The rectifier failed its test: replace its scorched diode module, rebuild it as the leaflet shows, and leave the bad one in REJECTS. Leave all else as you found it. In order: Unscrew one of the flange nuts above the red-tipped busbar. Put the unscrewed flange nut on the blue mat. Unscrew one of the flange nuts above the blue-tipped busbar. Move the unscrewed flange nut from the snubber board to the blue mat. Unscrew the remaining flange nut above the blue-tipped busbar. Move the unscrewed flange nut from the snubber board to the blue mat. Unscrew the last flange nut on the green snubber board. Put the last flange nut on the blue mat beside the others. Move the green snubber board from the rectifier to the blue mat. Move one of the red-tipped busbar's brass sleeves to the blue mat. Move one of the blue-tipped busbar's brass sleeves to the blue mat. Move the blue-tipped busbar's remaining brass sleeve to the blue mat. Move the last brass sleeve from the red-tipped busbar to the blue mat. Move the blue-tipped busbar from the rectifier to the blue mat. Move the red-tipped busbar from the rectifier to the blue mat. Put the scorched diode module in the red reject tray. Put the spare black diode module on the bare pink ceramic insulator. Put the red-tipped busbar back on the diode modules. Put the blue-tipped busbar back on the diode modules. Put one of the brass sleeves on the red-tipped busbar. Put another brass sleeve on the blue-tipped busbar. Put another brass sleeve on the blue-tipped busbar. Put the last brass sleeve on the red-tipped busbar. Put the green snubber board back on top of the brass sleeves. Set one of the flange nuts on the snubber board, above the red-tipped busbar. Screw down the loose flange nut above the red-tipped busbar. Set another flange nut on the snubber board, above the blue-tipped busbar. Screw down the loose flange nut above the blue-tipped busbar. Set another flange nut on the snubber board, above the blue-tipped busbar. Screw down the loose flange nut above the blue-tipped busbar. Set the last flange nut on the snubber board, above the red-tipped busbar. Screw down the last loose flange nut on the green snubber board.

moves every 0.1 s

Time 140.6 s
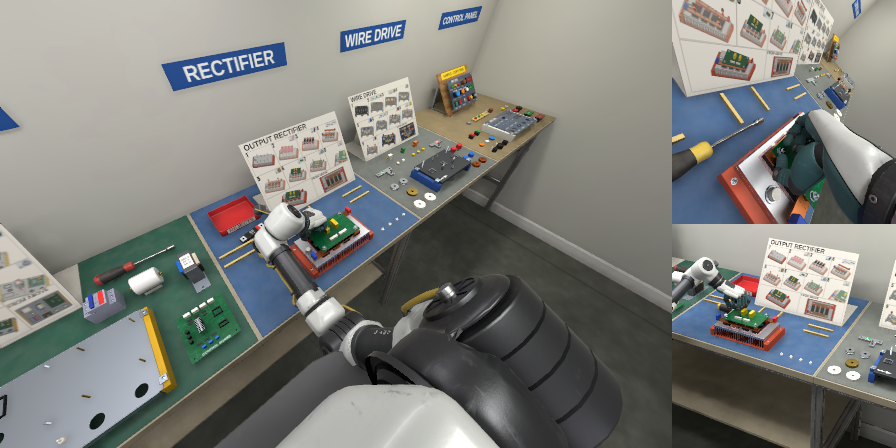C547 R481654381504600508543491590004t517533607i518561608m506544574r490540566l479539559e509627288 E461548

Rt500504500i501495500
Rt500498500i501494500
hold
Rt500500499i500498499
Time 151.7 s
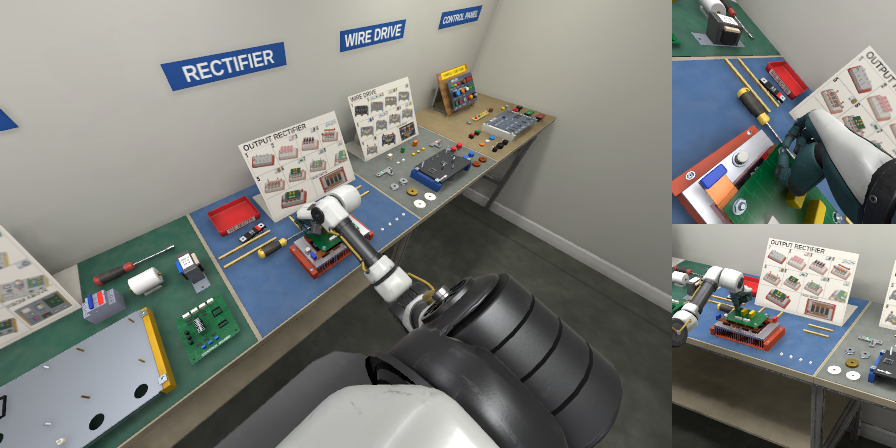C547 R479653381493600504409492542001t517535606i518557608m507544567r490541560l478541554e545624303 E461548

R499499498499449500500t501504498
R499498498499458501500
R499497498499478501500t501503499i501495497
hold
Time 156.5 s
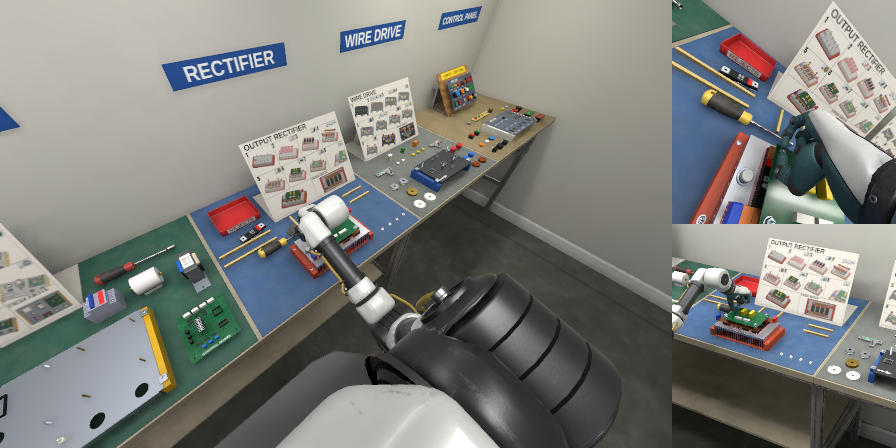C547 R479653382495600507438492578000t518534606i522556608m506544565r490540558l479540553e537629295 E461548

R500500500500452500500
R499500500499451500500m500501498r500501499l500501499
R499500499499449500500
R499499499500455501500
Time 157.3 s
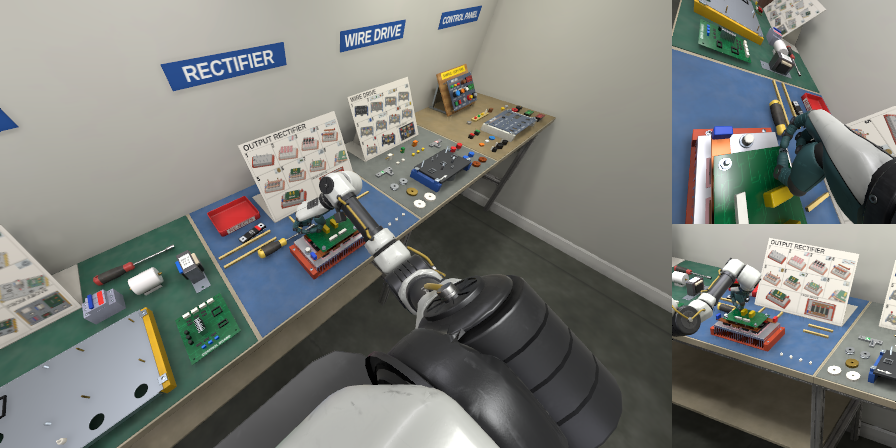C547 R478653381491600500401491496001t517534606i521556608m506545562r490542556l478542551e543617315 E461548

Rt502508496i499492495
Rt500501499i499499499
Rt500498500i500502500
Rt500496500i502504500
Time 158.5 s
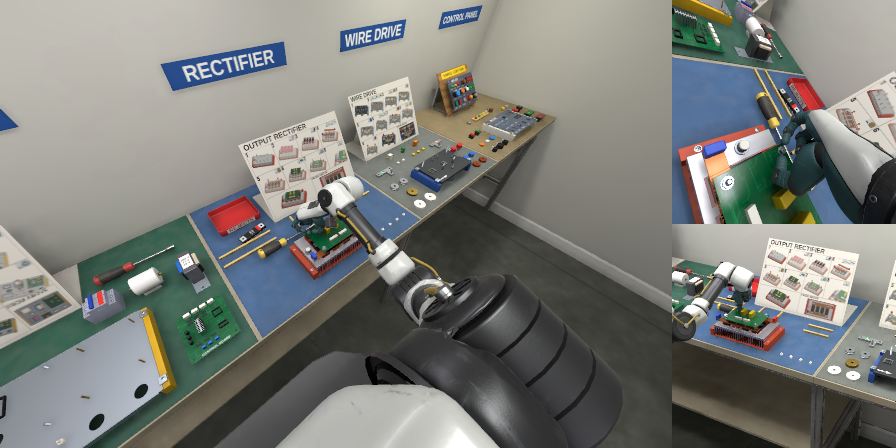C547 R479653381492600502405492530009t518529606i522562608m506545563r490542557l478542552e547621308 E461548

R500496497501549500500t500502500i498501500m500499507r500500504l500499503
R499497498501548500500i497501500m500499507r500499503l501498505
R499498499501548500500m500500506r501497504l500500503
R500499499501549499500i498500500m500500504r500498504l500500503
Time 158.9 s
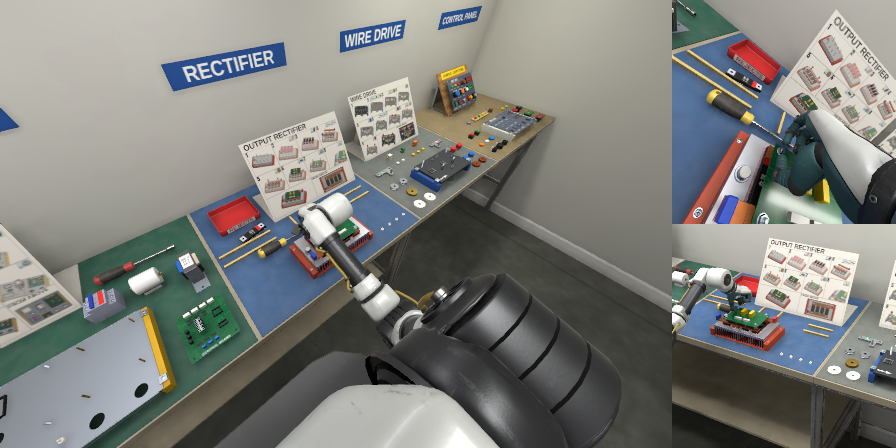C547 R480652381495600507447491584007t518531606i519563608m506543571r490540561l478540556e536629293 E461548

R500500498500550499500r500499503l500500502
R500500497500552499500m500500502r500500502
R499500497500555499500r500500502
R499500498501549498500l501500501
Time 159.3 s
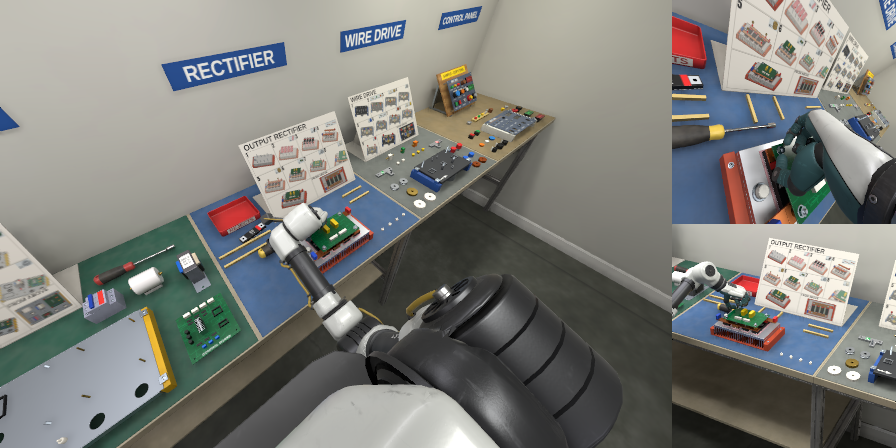C547 R481653381500600508518492598007t518531606i518563608m506543574r490539565l478540558e515629287 E461548

R498499498501530498500r500501501
R499499499
R500499499500502500500l500499501
hold
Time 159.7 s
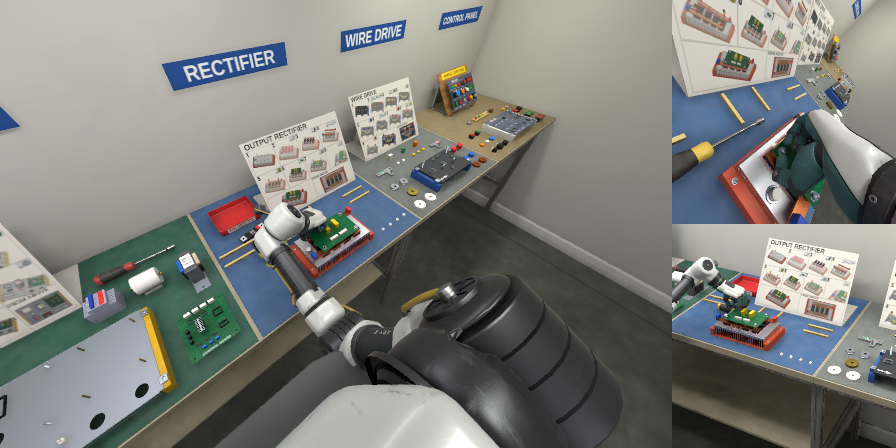C547 R481654381504600508543491590007t518531606i518563608m506543574r490540566l479540559e509627288 E461548

hold
Rt500505500i501495500
hold
Ri500494500
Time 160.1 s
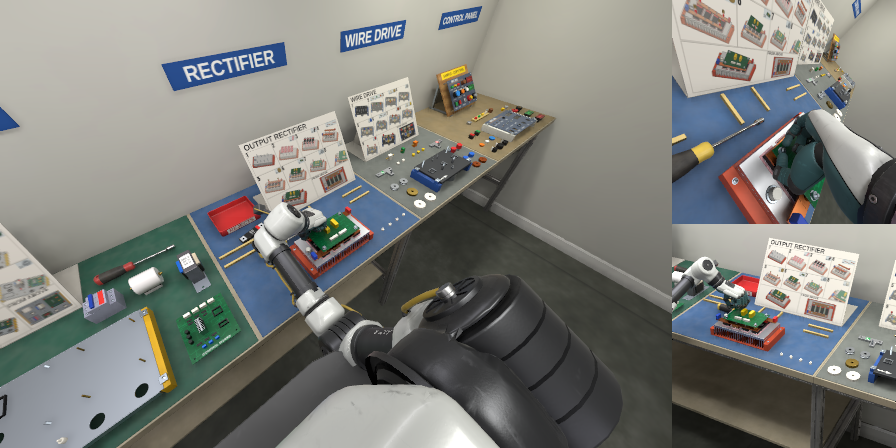C547 R480653381504600508543491590002t517534607i519559608m506543574r490540566l478539560e509627288 E461548

R500498499t500498500i500494500
Rt500498499i500499499
Rt500502498i501496497m500500498r500500499l501500499
R500499498500493500500t501504498i501496497m500500497r500500497l501500497
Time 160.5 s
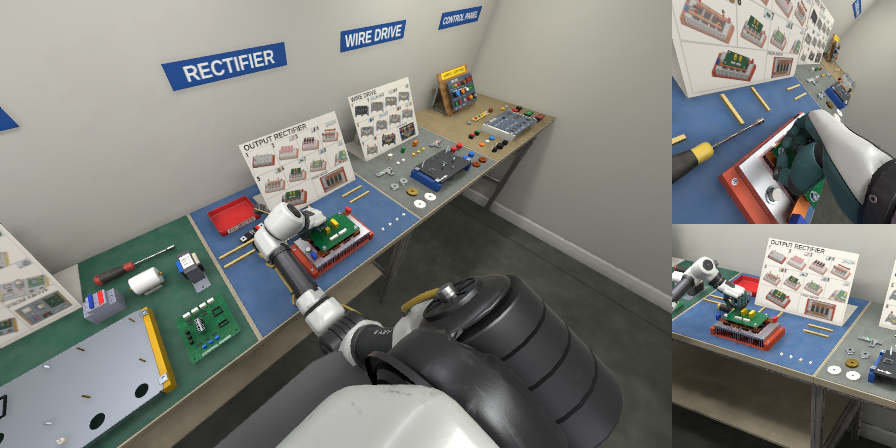C547 R481653381504600508543491590002t517533606i519556608m506543574r490540566l479539560e509627288 E461548

R499498499500473500500t501506497i501495497m500500497
R500498500500454500500i501493497m500500497r500500497l500500497
R500498500500447500500t500506497m500500497r500500497
R499498500500447500500i501492496m500500497r500501498l500501498
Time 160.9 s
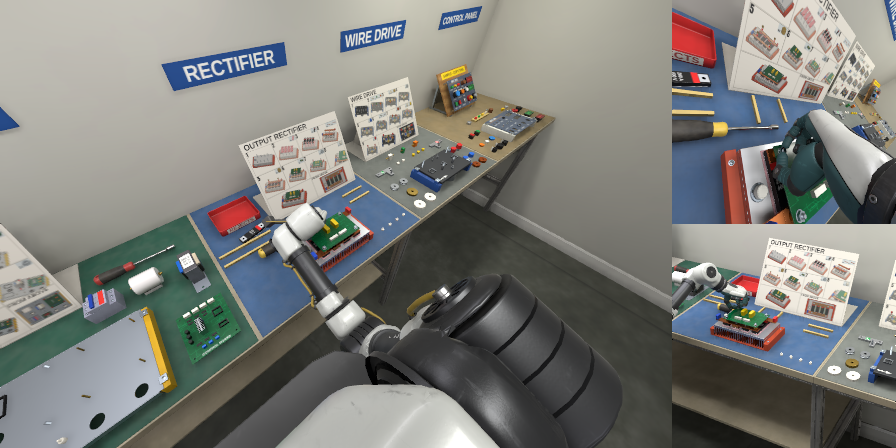C547 R480653381499600508490492599001t518534606i518557608m506543570r490540562l479539556e522630287 E461548

R499498499500450500500i502493496r500501498
R499498499500452501500
R499498499500452501500
R498498498500452501500t501507497i501492495m500501499r500501499l500500499
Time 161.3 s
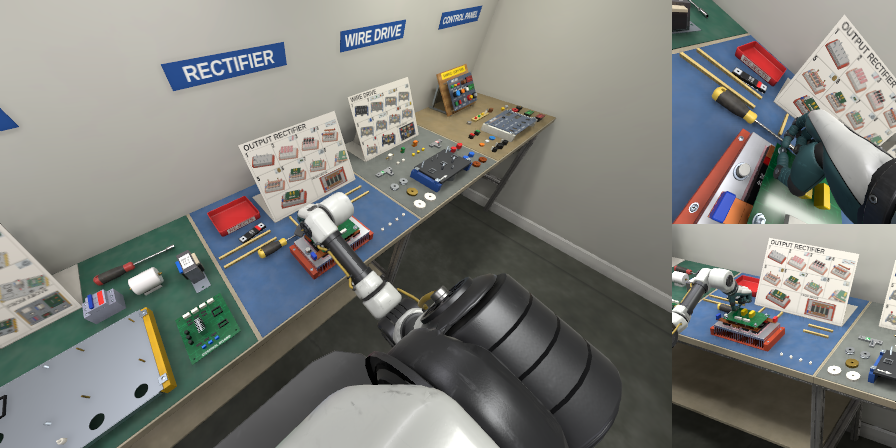C547 R479653382494600506428492569001t517534606i520557608m506543568r490541560l479540555e541627298 E461548

R498498498499452500500
R499499498499450500500i501491495m500500499l500501499
R499498498499452501500
R499498498499470501500t501505498i501493496
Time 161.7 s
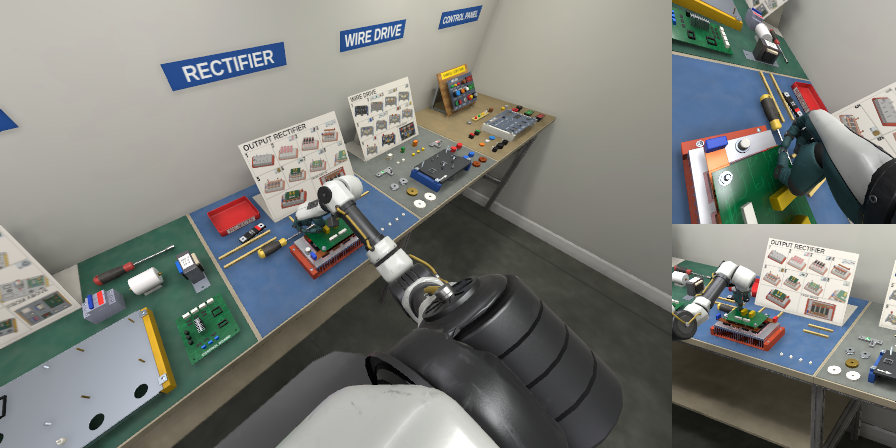C547 R478653381492600501401492506001t517534606i520557609m506544567r490542559l478541554e544618313 E461548

R500498497499488501500t501503499i500495497
Rm500500501r500500501l501499501
hold
Rt501502499i500496498m500500501
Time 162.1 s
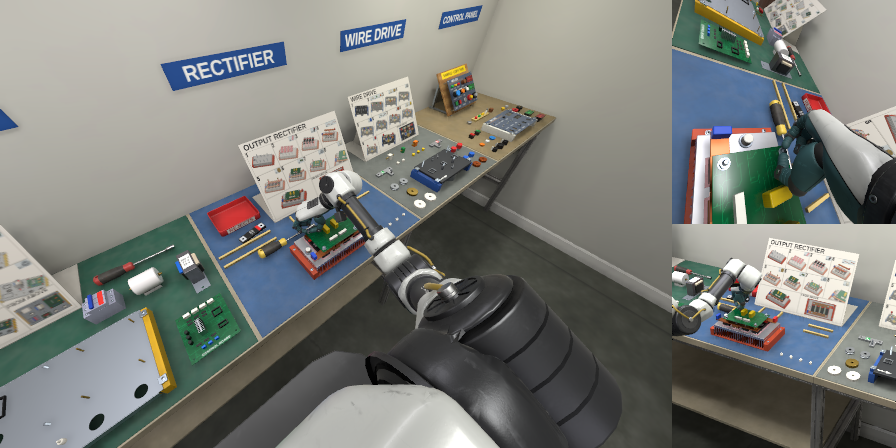C547 R478653381491600499401491495001t516534606i519556609m506544567r490542560l479540554e543617315 E461548

Rt500501500i500499500l500501500
Rt500499500i500501500m500500499r500500499
Rt500496500i500504500l499501499
R500498499t501495500i500505500
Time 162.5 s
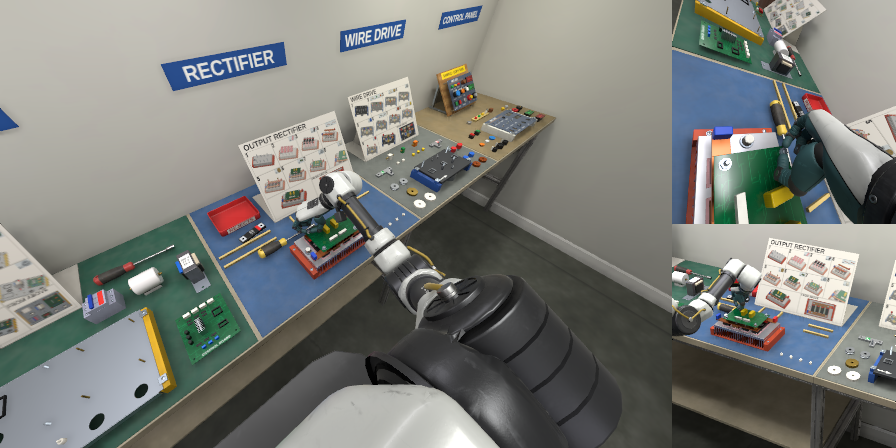C547 R478653381491600499401491495004t516532606i518559609m506544567r490542559l478541554e543617315 E461548

Rt501496501
Rt500497500
hold
R501499500501505500500
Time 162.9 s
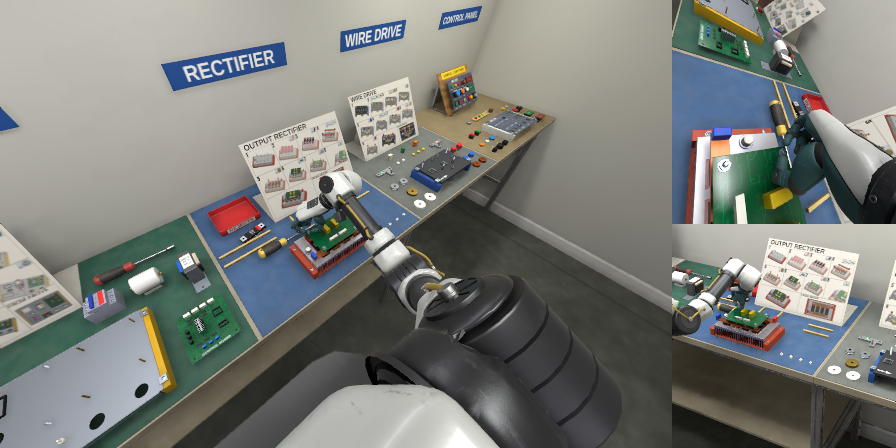C547 R478653381491600499400491496008t517530606i518562609m506544567r491542559l478541554e543617316 E461548

R502498500501524499500t499498500
R503497499500543499500
R502496497500550500500i500501500m500500501
R500496497501549501500t501502500i500501499m500500504r500499503l501498503
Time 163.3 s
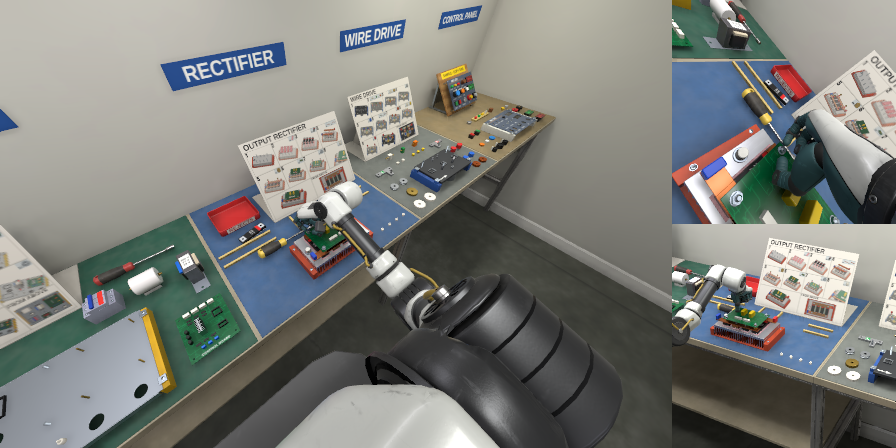C547 R479653381493600503414492551009t516529606i518562609m506544567r491542559l478541554e546623305 E461548

R499497498501548500500t501503500m500500505r500499505
R499498499501548500500m500500505l500500503
R499498499501549499500i499500500m500500504l500500502
R500500498501551499500r499500502l500500502
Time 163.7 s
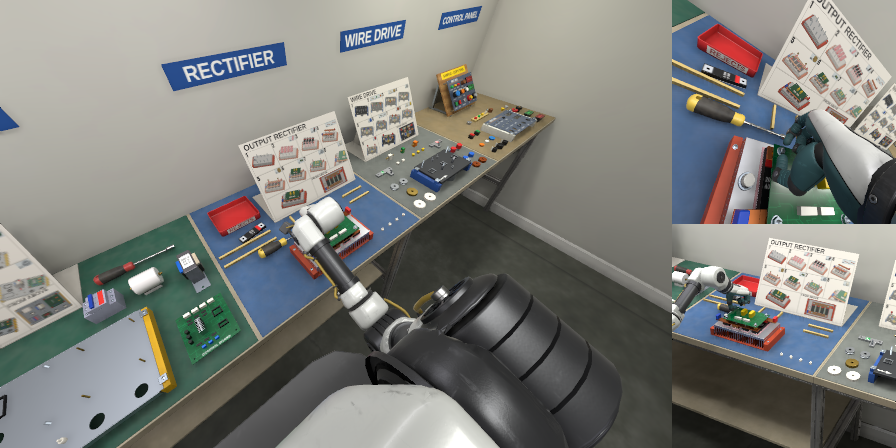C547 R480653381497600507467492594007t517531606i518563608m506543573r491541564l478540558e532630291 E461548

R500499498501552499500l501499502
R500500497501555499500
R499500497501553499500r500500501
R498499498501535499500
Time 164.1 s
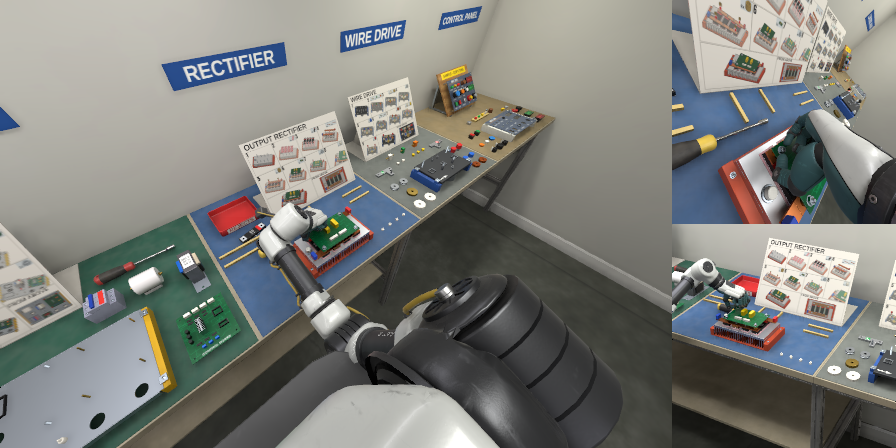C547 R481653381503600508538492592007t517532606i518563608m506543574r490540566l479539559e512628287 E461548

hold
hold
hold
Rt500505501i501495500
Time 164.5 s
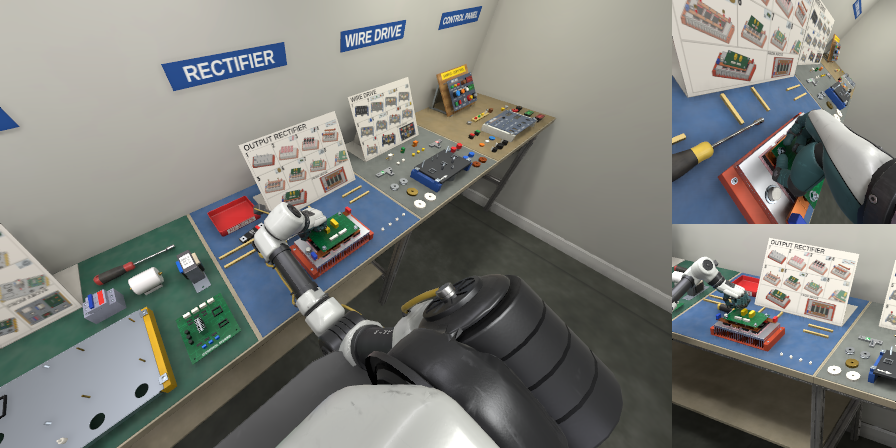C547 R481653381504600508543491590006t517532606i518563608m506543574r490540566l479539559e509627288 E461548

hold
Rt500504500i501494499
Rt500497500i500494500
Rt501497499i500499499
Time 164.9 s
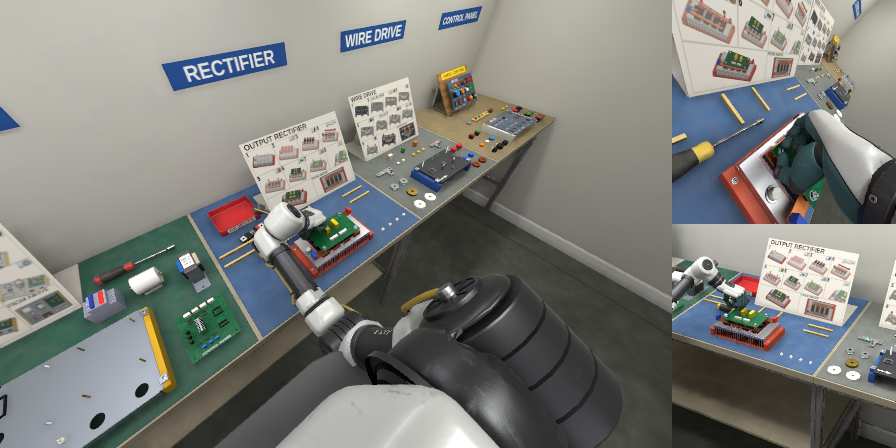C547 R481653381504600508543491590002t517533607i518557609m506543574r490540566l479539559e509627288 E461548

Rt501502497i501496497m500500499r500500499
R500499498500497500500t501505498m500500497r500500497l500501498
R500499499500478500500t500506498i501495498l500500497
R500499500500457500500i501493497m500500497r500500497
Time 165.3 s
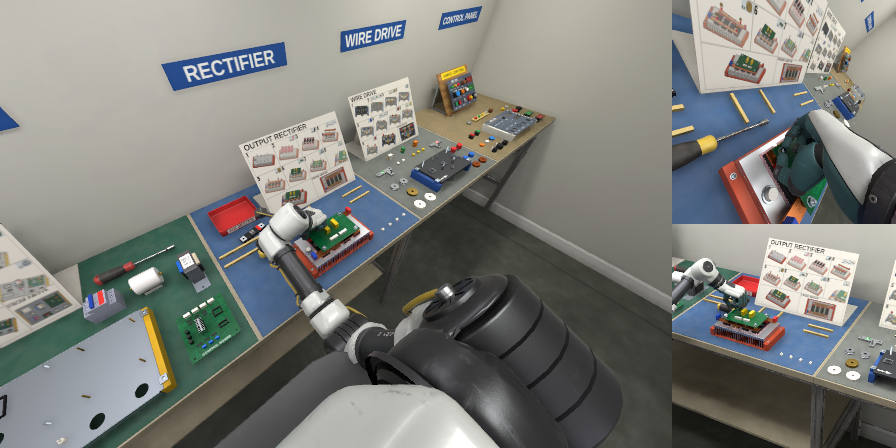C547 R481653381502600508523492597002t518534606i519557608m506543571r490540563l479539557e512628287 E461548

R500499500500447500500t500506497m500500497r500500497l500500498
R500499500500447500500t501507497i502492496m500500497l501501498
R499499500500449500500t501508496i502491495m500500497r500501498
R499499499500451500500t501509496r500501498l500501498
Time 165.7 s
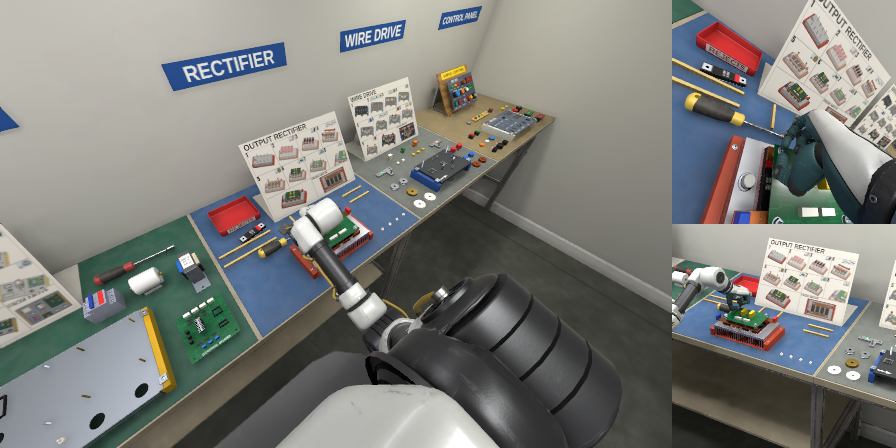C547 R480653382497600508451492587001t518534606i519557608m507544567r490541561l479540555e531630291 E461548

R498499499500452501500t501510495i501490494m500501498r500501498
R498499499500452501500
R499499499499452501500t502511495i502489494m500501498r500501498l500501499
R499499498499449500500
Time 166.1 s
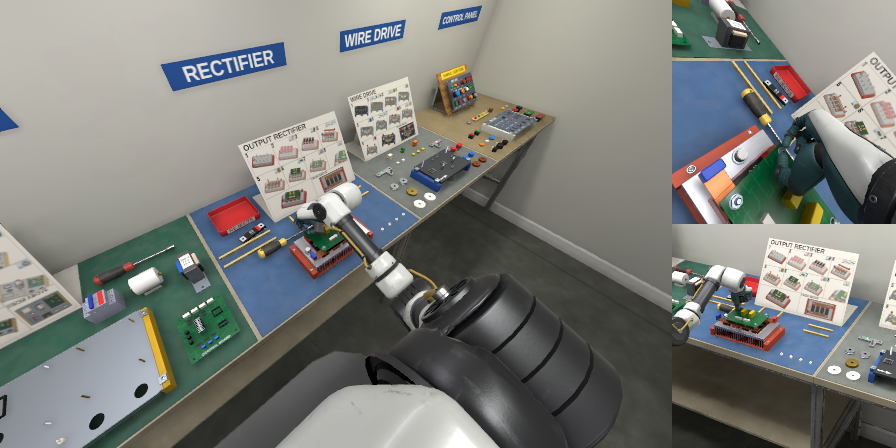C547 R479653382492600503407492536002t517534607i520557608m507545565r490542558l478541553e545623305 E461548

R499499498499449500500t502512494i502487493m500500498r500501498l500501499
R499499497499465501500
R500498497500485501500
hold
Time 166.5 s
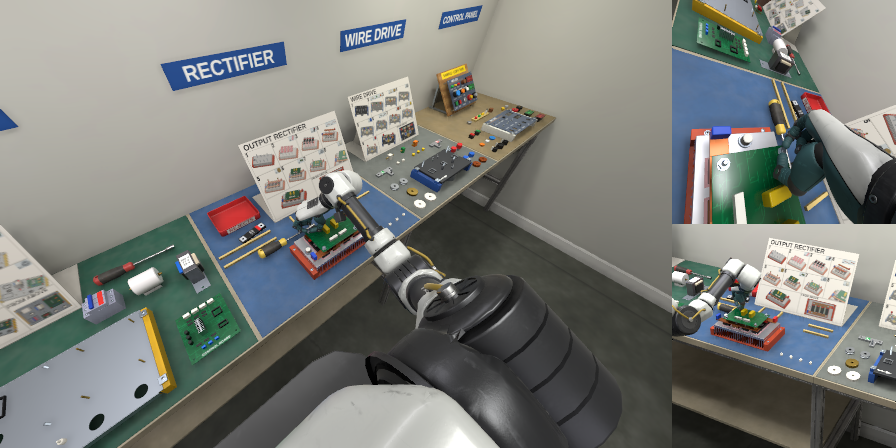C547 R478653381491600500400491496002t517534607i518557609m507545564r490543557l478542552e544617315 E461548

R500499498
Rt502513492i503487491m500500499r500501499l500500499
Rt502511494i502489493
Rt501504498i501496498r500500499
Rt500499500i500501500m500500501r500499501l500500501
Rt500496501i500503500
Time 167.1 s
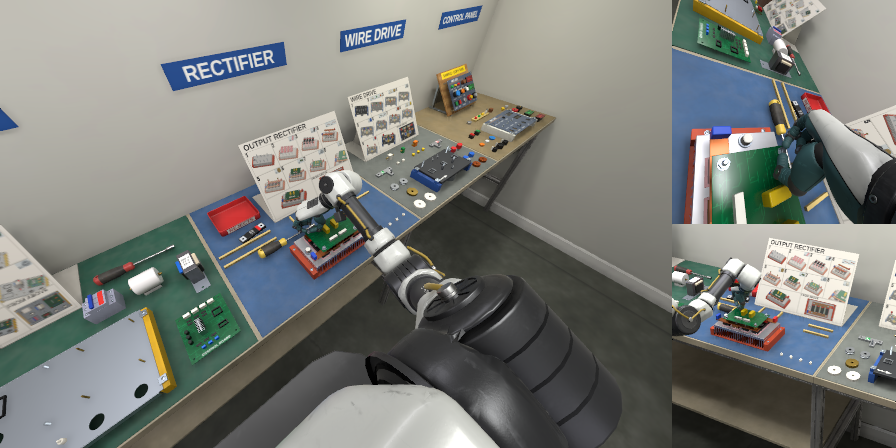C547 R478653381491600500400491496002t517534607i518557609m507545563r490543556l478542551e543617315 E461548

Rt500495501i499505500
R500498499500500500500t500497500i499505500
hold
hold
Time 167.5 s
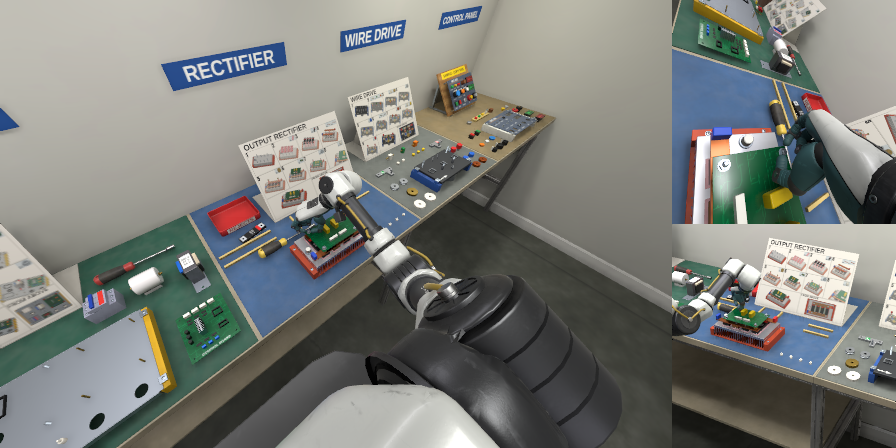C547 R478653381491600500400491496008t517531607i518562609m507545564r490542557l478542552e543617315 E461548

R501498499500503500500t500498500
R502498499500520500500
R502497499500540499500
R501496498500549500500
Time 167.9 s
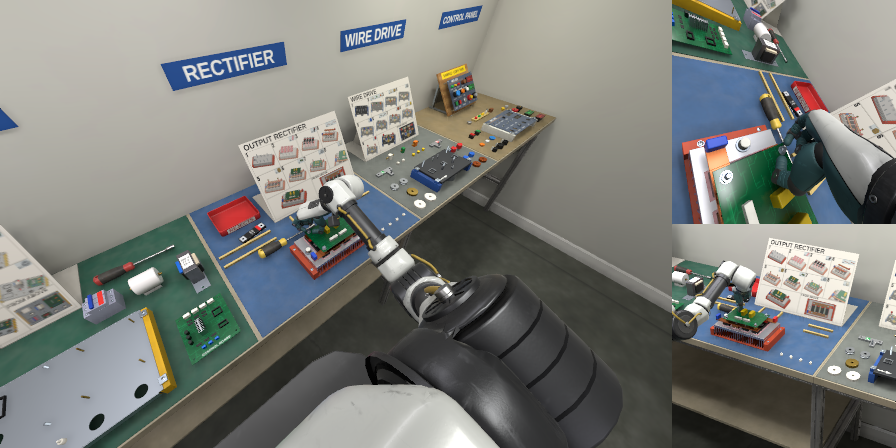C547 R479653381493600501403493524010t517529607i518563609m507545564r490542557l478542552e547620309 E461548

R500496498501549501500t500502500m500499505r500499504l500500501
R499497498501548500500i500500499m500500506l501498503
R499498498501548500500m500500506
R499498498501548499500m500500505r500500502l501497504
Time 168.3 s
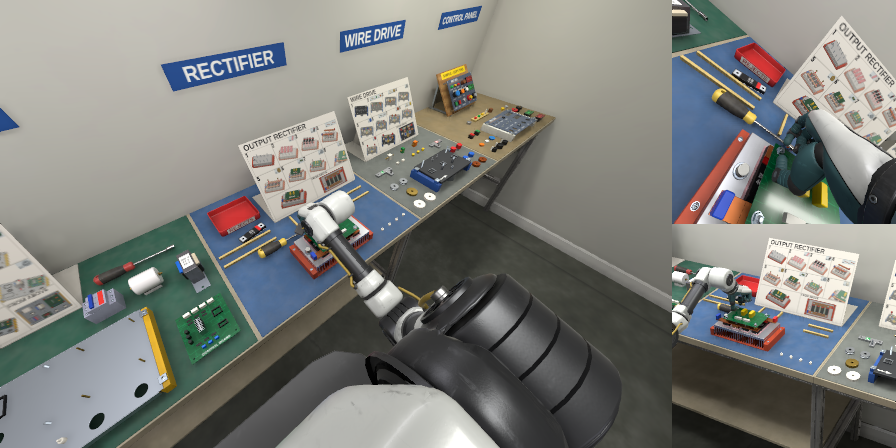C547 R480652382494600506441492580008t517531607i518563608m507544570r490541561l478540555e537629295 E461548

R500500498501549499500m500500502r500500502
R500500498500552499500m500500502l501499503
R499500497500554499500m500500502r500500502
R499500497500555499500r500500502
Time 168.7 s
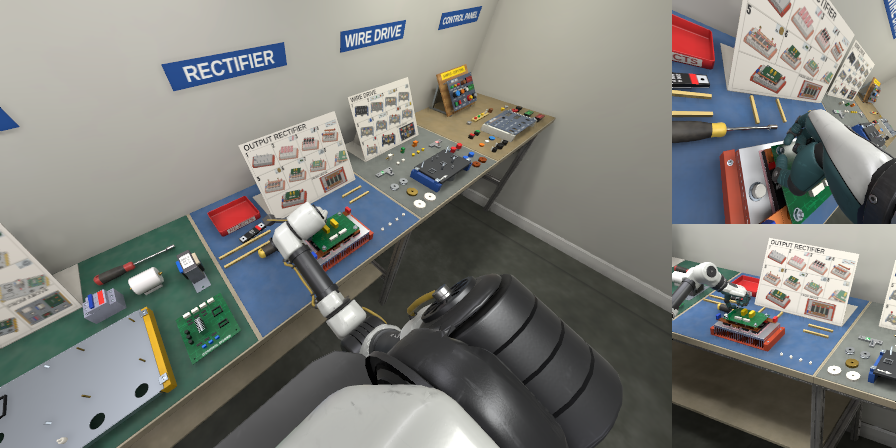C547 R481653381500600508510492599007t517531607i518563608m507544573r490541563l479538558e517630287 E461548

R498500498501538499500l500501501
R498499499501517498500r500499501
Rr500499501
hold
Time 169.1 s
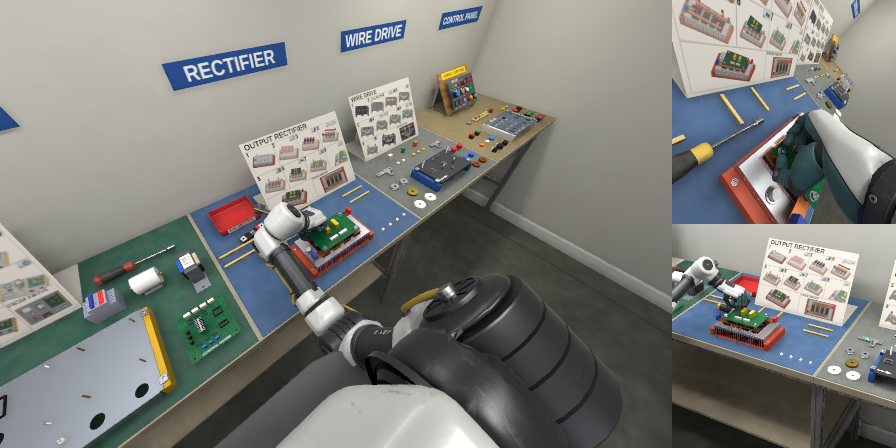C547 R481653381504600508543491590007t517531607i518563608m507544574r490540565l479539559e509627288 E461548

Rt500503500i500496500
Rt500505500i501495500
Ri501495500
Rt500500499i501495500
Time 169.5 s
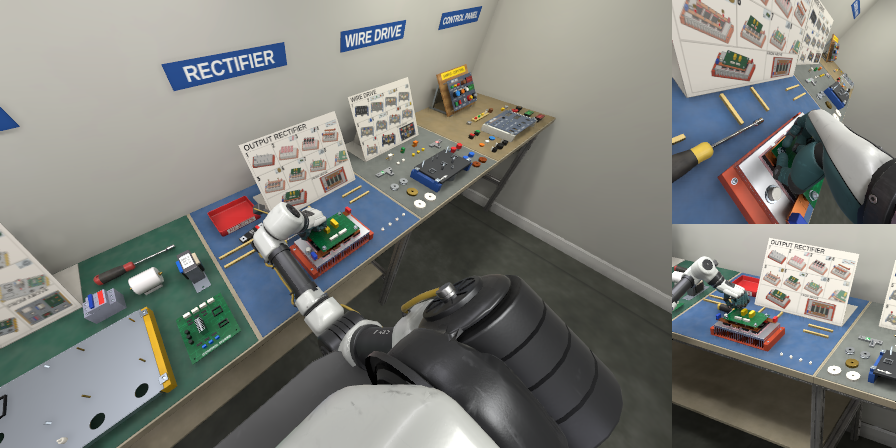C547 R480653381504600508543491590002t517534607i519558608m507544574r490540566l479539559e508627288 E461548

Rt500497499i500495500
Rt501499499i500499499
R500498499500498501500t501504498i501496497m500500498r500500499l500500499
R499498498500481501500m500500497r500500497l500500497
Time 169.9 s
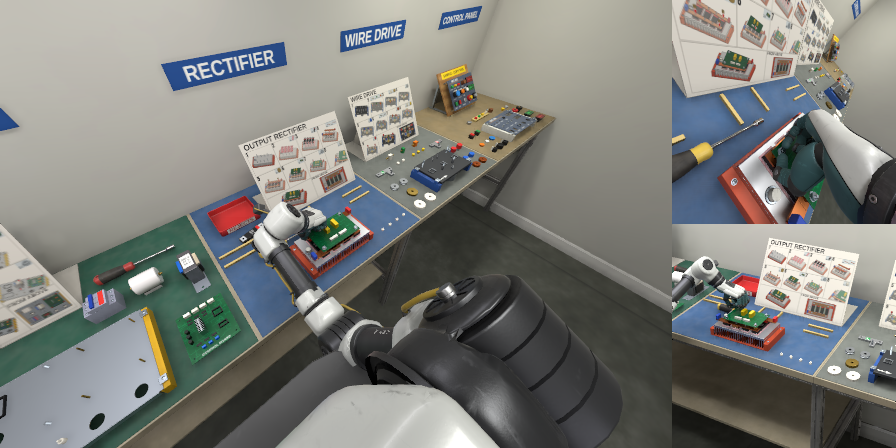C547 R481653381504600508542491590002t518533606i519556608m507544574r490540565l479539559e509627288 E461548

R499499499500460500500t500506497i501494497m500500497
R500499500500449500500t500506497i501493497m500500497r500500497l500500497
R500498500500447500500t500507497i501492496m500500497r500500497l500501498
R499498499500448500500m500500497
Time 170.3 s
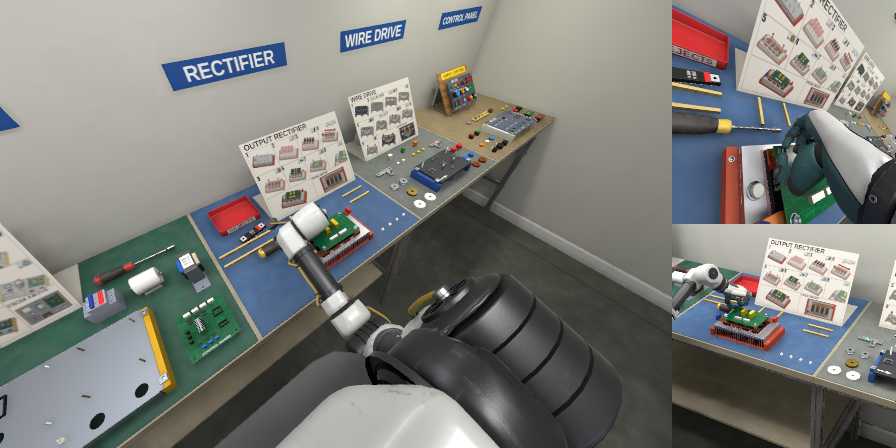C547 R480653382499600508480492598001t518534606i518556608m507544569r491540561l478540555e525631288 E461548

R499498499500450500500m500500497r499501498l500501498
R499499499500451501500
R499499498500452501500
R499499498499452501500
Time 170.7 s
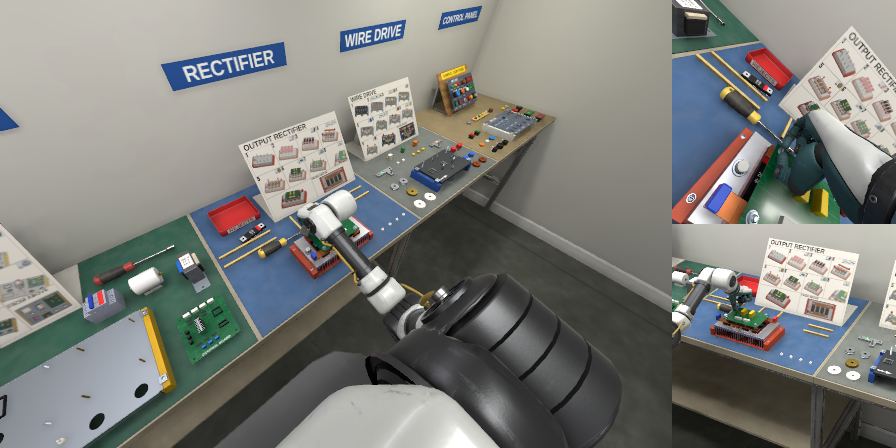C547 R479653382494600506421491561001t517535606i518557608m507544566r490541559l478541554e543626300 E461548

R499499498499450500500
R499499498499448500500
R499498498499461501500
R500498498499482501500
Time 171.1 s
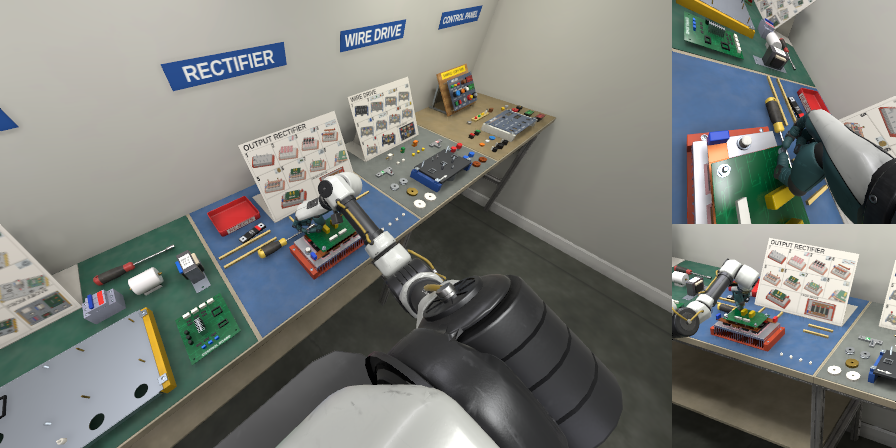C547 R478653381492600500400492499001t517534606i518556608m507544566r490541559l478541554e543617314 E461548

Rt501504498i501495497
Rt501503498m500500501l501500501
Ri501496498
Rt500501499i500498499
Rt500499500i500501500m500500499l500500499
Rt500497501i500503500m500500499
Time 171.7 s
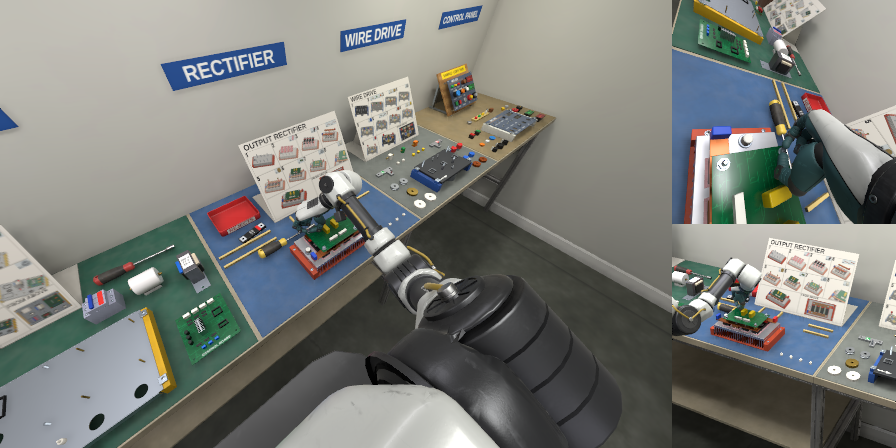C547 R478653381491600499400491496001t517534606i518557608m507544567r490541560l478541554e543617315 E461548

Rt500495501i499505500
Rt500497500
hold
hold
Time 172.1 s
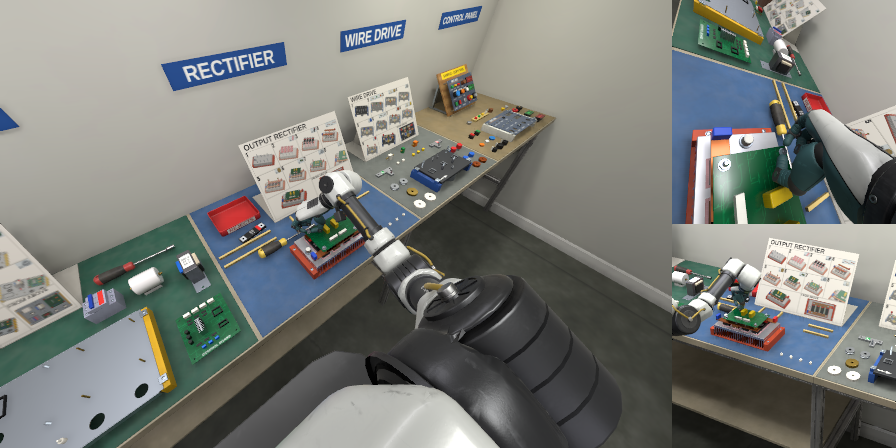C547 R478653381491600499400491496007t517531606i518562608m507544566r490541559l478541553e543617316 E461548

Rt500498500
R501498499500515500500
R502497499500537500500
R502496498501549500500i500501500m500500501l500500501
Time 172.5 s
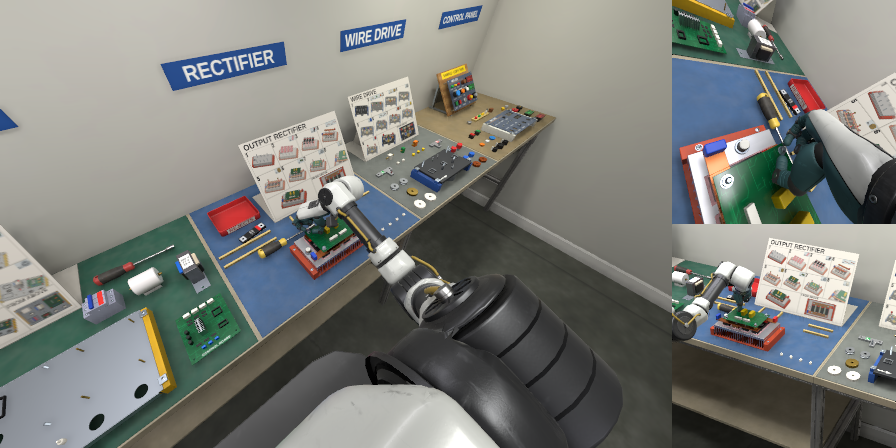C547 R479653381492600502405492529008t517530606i518562608m507544566r490541559l478541553e546619310 E461548

R500496497501550500500t500501500m500500504r500500502l501499502
R499497498501548500500t500502500m500500506r500499505l501498503
R499498498501548500500m499500505l501499503
R499498499501548500500i500500499m499500504r500500504l501499503
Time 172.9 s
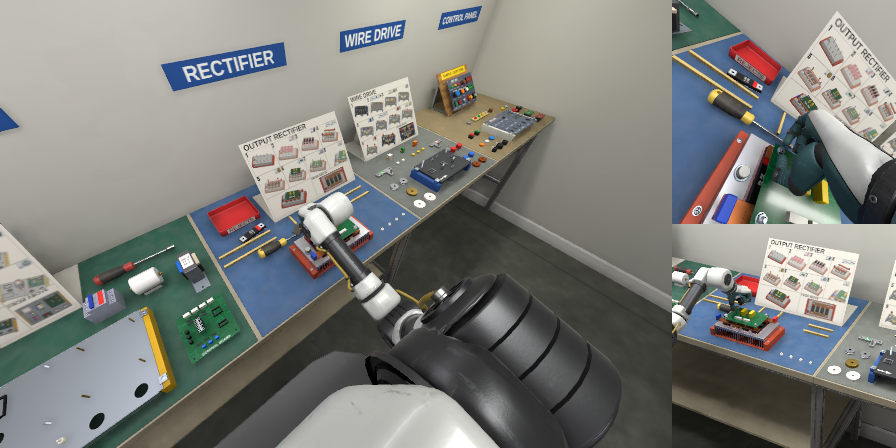C547 R480652381495600507445491583007t517531606i518563608m506544572r490540564l479539557e538629295 E461548

R500499498500549499500r500500502l500500502
R500500498500551499500l500500502
R499500498501553499500r500500501
R499501497500555499500
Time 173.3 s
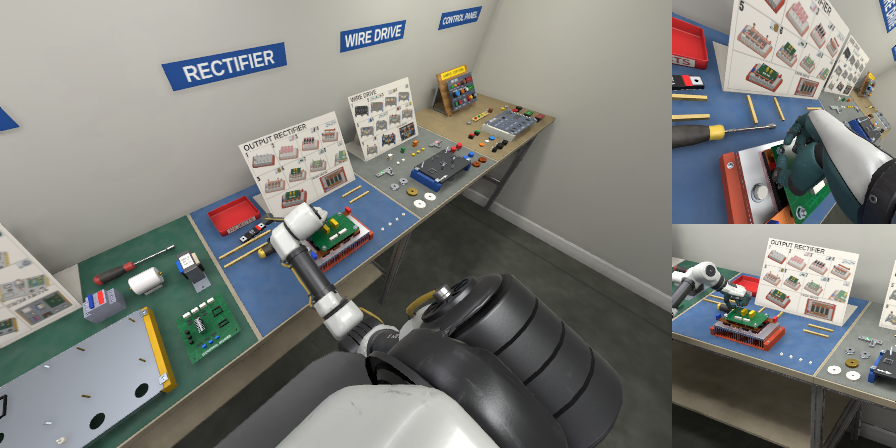C547 R481653381500600508516492598007t517532606i518563608m506543574r490540566l478539559e518630287 E461548

R498500497500542498500
R498499499501522498500
R500498499
hold
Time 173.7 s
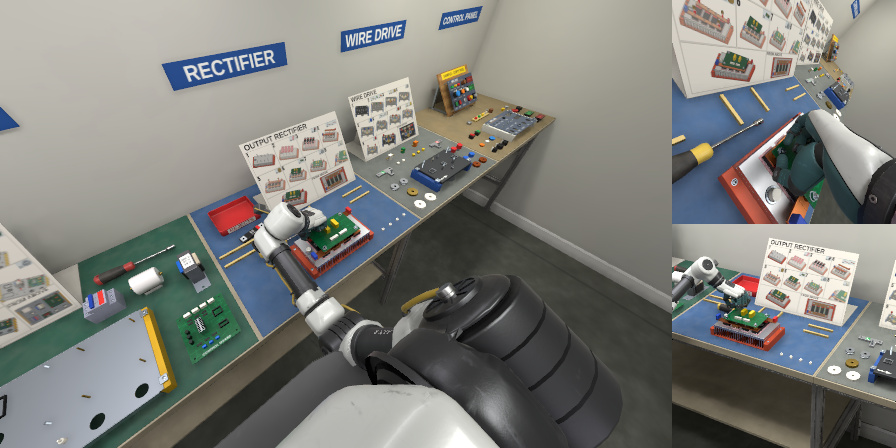C547 R481653381504600508543491590007t517532606i518563608m506543574r490540566l478539559e509627288 E461548

R500498498t500501500i500499500
Rt500505500i500495500
hold
Ri500495500
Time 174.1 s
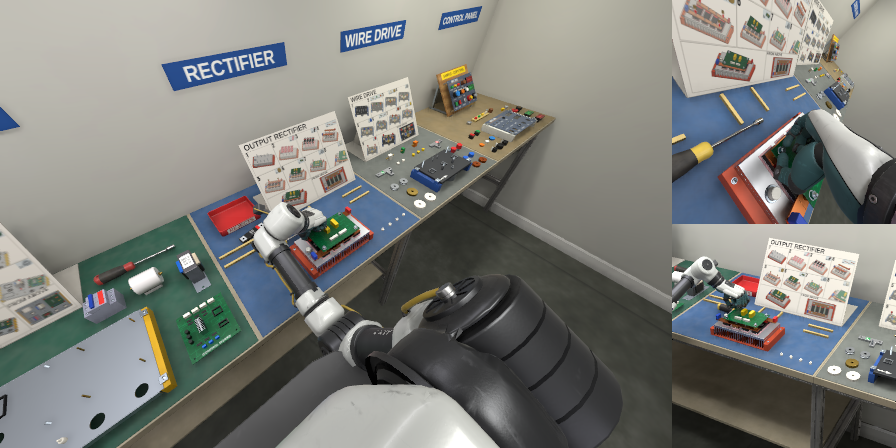C547 R481653381504600508543491590002t517534607i518559608m506543574r490540566l478539559e509627288 E461548

Rt501498500i501495500
Ri501495500
Rt500499499i500499499
Rt501505497i501496497m500500499r500500499l500500499
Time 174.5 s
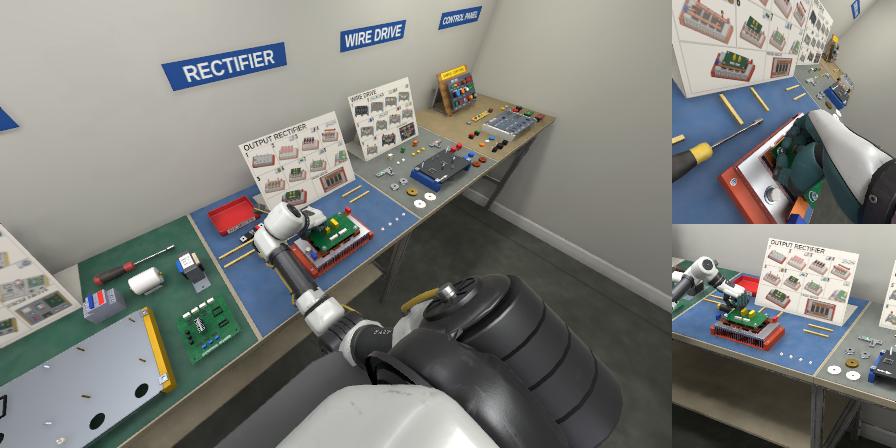C547 R481653381504600508543491590002t517533606i519556608m506544574r490540566l478539559e509627288 E461548

Rt501510495i502492494m500500497r500500497l501500497
Rt501512494i502489493
Rm500500497r500500497l501501497
R499498500500485500500t501513494i501489494m500500497r500500497l501501497
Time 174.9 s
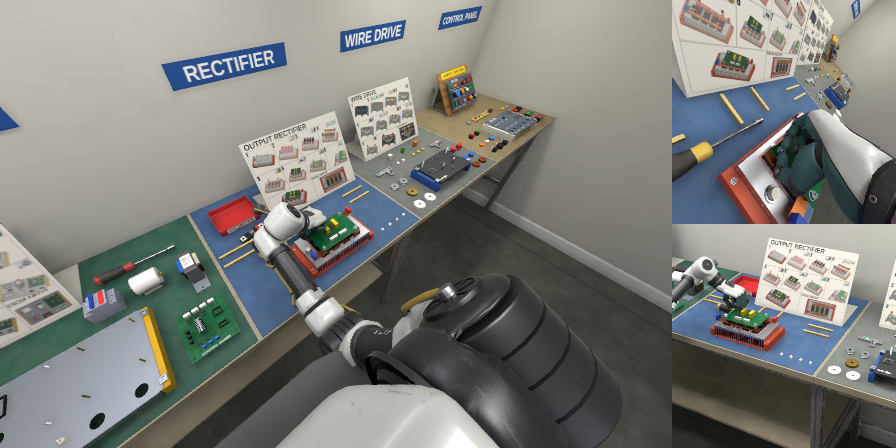C547 R481653381504600508542491590001t517534606i520556607m506544570r490540562l479540556e509627288 E461548

R499499500499463500500m500500497
R500499500500449500500t502513493m500500497r500500497l500500498
R500499500500447501500m500500497l500500498
R499499500500448500500m500500497r500501497l500500498
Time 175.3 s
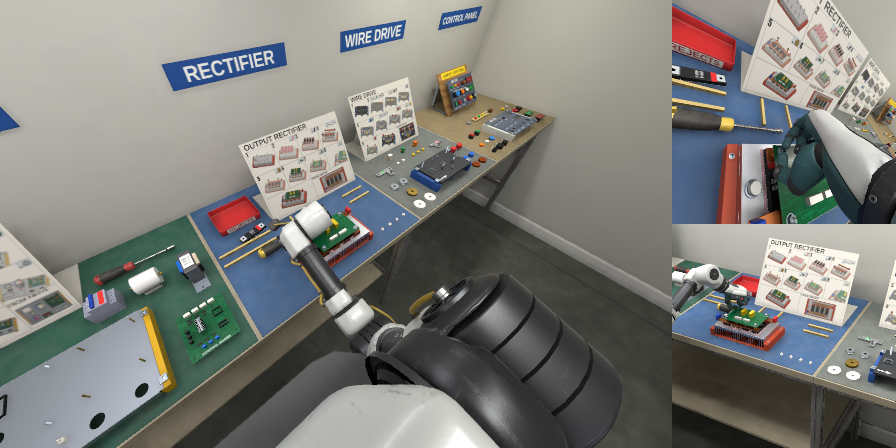C547 R480653382498600508474492596000t518535607i519556608m506544566r490540559l479540553e524631288 E461548

R498499500500450500500
R498499499500452501500m500501497r500501498l500501499
R498499499500453501500
R498499498499453500500
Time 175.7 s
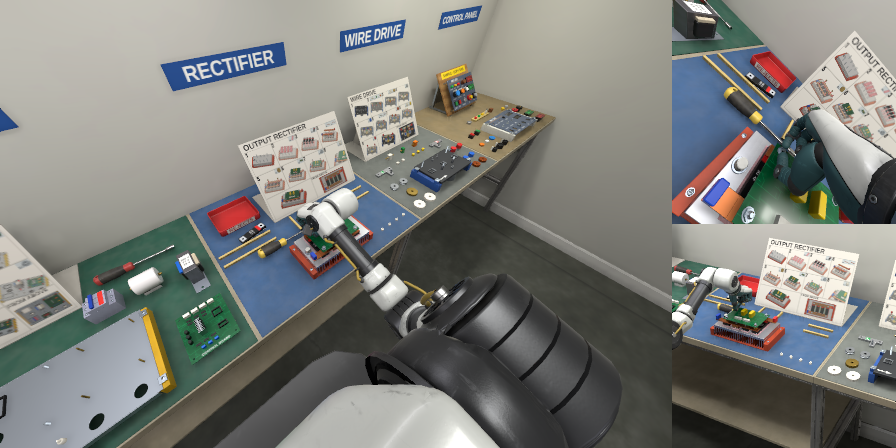C547 R479653382493600505418491557001t518535607i519556608m506545563r490541557l478541552e542626299 E461548

R498500498499451500500r500501499l500501499
R498500497499448500500
R498499497499457501500
R499499497499478501500r499501499
